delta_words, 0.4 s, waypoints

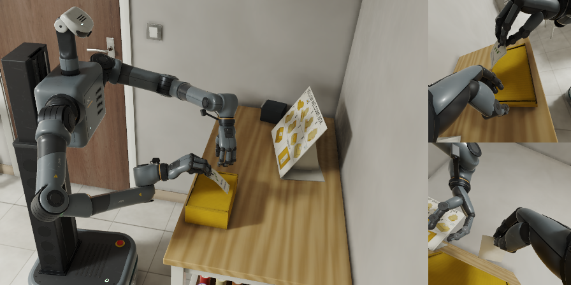R 22 906 1266, 88 45 15, 47 -88 -10, 0, tips 17 41 123, 24 53 124, 6 57 125, -14 58 121. L 77 943 1399, -14 98 14, -27 -18 95, 36, tips 17 -21 124, 26 -73 125, 6 -74 124, -15 -74 121. Base. Camera 1870, 3 53 85, 100 -6 0

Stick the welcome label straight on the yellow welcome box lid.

R right 4 away 10 ccw 2t501506498i500496498m500499500r500500500 L right 0 tipaway 0 close 1t500500500i500500500m500500500r500500500 B500500499
